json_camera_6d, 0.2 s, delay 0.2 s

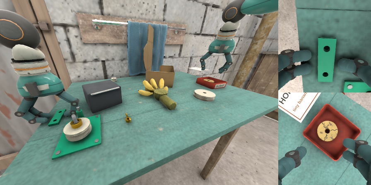R 392 -129 497, 17 72 67, 85 23 -47, 59, tips 0 -39 145, 12 38 147, -12 38 147. L -262 83 299, 0 90 44, 94 -15 31, 38, tips 0 28 129, 12 -27 130, -12 -27 130. Base. Head -15 26. Camera 204, 0 -90 -43
{"right": {"position": [0.392, -0.129, 0.497], "rotation": [0.494, -0.651, 0.577, 0.853, 0.233, -0.468], "gripper": 0.059, "thumb": [0.000, -0.039, 0.145], "index": [0.012, 0.038, 0.147], "middle": [-0.012, 0.038, 0.147]}, "left": {"position": [-0.262, 0.083, 0.299], "rotation": [-0.348, -0.413, 0.842, 0.937, -0.149, 0.315], "gripper": 0.038, "thumb": [0.000, 0.028, 0.129], "index": [0.012, -0.027, 0.130], "middle": [-0.012, -0.027, 0.130]}, "base": [0.000, 0.000, 0.000], "head": [-0.264, 0.449]}

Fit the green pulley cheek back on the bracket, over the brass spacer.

{"right": {"position": [0.392, -0.129, 0.497], "rotation": [0.494, -0.651, 0.577, 0.853, 0.233, -0.468], "gripper": 0.060, "thumb": [0.000, -0.038, 0.145], "index": [0.012, 0.038, 0.147], "middle": [-0.012, 0.039, 0.147]}, "left": {"position": [-0.262, 0.084, 0.299], "rotation": [-0.348, -0.413, 0.841, 0.937, -0.150, 0.314], "gripper": 0.029, "thumb": [0.000, 0.023, 0.129], "index": [0.012, -0.022, 0.130], "middle": [-0.012, -0.022, 0.130]}, "base": [0.000, 0.000, 0.000], "head": [-0.267, 0.449]}
